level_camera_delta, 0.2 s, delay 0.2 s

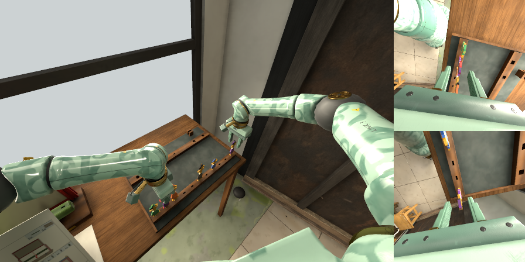R 184 555 499, 0 100 0, -66 0 76, 40. L -121 540 235, 0 100 0, -65 0 76, 40. Base. Camera 684, 0 69 72, 100 0 0

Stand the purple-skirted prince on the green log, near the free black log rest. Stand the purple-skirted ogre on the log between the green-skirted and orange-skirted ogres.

R500501501500500500500 L500514499501500500500 B500500500
